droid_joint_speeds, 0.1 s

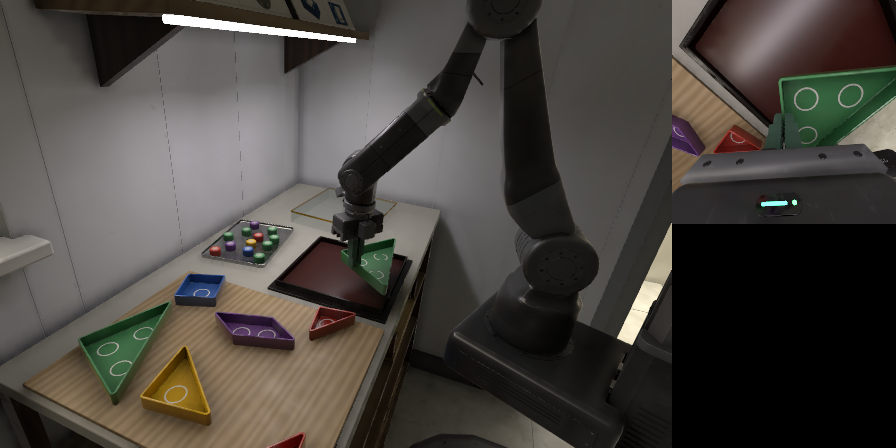R joints -29 31 107 1 42 41, 422 133 96, -1 1 -100, -22 -98 -1, 3. Torso joints 469. Base. Camera -76 727 548, 63 -66 -42, -71 -71 6

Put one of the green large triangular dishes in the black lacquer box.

[0.25, 0.19, -0.02, 0.01, -0.19, 0.09, 1.00, 0.000, 0.000, 0.000, 0.00]
